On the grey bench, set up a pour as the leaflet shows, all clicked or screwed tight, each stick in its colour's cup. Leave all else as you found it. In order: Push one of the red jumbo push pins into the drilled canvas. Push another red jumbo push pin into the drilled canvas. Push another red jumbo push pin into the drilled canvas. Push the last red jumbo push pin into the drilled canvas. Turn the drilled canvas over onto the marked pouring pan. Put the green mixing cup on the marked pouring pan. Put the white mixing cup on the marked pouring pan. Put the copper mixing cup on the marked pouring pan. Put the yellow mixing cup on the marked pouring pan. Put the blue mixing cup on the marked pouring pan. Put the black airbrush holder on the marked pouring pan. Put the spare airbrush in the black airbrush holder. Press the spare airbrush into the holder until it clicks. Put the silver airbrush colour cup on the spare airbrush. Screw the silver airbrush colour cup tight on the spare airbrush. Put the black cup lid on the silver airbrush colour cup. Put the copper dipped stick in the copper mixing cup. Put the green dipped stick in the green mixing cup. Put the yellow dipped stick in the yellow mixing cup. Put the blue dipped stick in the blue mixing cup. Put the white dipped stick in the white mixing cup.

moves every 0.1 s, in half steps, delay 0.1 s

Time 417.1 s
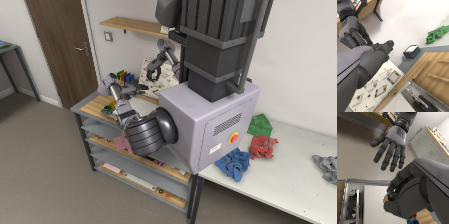C538 R485675555500600500411500455014t515532624i522562625m505560624r488543556l472540551e539645500 L458693523532591524427540445029t556396574i530357597m505347602r480355598l456379585e465660433

R500542500e500542500 L500542500e500544500
R500540500e500542500 L500540500e500542500
R500542500e500542500 L500544500e500544500
R500542500e500542500 L500542500e500544500
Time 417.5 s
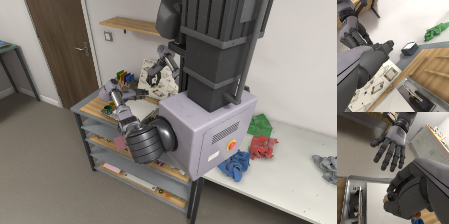C538 R485684555500600500411500455014t515532624i522562625m505560624r488543556l472540551e539656500 L458702523532591524427540445029t556396574i530357597m505347602r480355598l456378585e465671433

R500546500m500495498e500544500 L500546500e500544500
R500544500e500542500 L500542500e500544500
R500540500e500542500 L500540500e500544500
R500542500e500544500 L500542500e500546500
